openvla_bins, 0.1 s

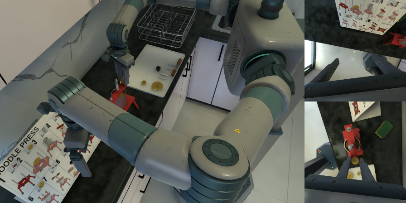R -137 -103 1142, 0 64 77, -72 -53 44, 35. L -184 152 731, 0 64 77, 6 -77 63, 128. Camera 1891, 0 -64 -77

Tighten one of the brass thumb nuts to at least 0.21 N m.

128 128 128 128 128 128 69 128 128 128 128 128 128 255
